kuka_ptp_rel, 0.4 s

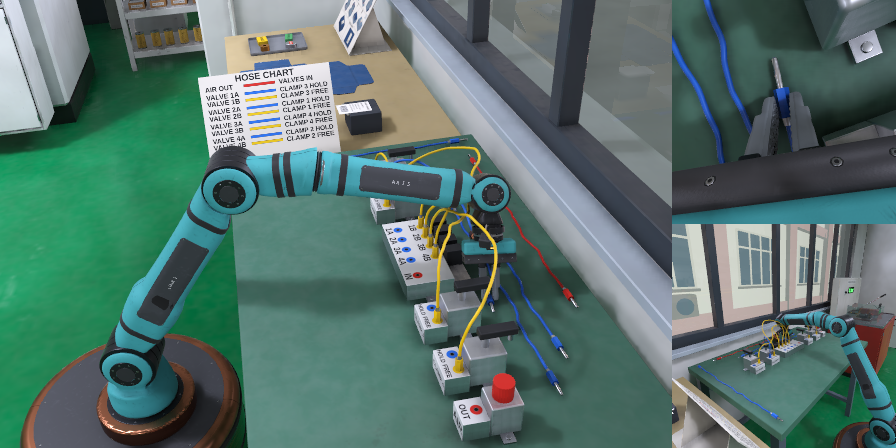R joints -20 29 72 -27 80 -84, 922 198 17, 15 -43 -89, -95 -32 0, 13. Base. Camera 1058 -992 1001, -32 77 -55, 94 34 -7

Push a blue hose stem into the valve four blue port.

PTP_REL {A1 0.27, A2 0.95, A3 -4.72, A4 1.28, A5 3.83, A6 -1.32}
GRIP(0.4)
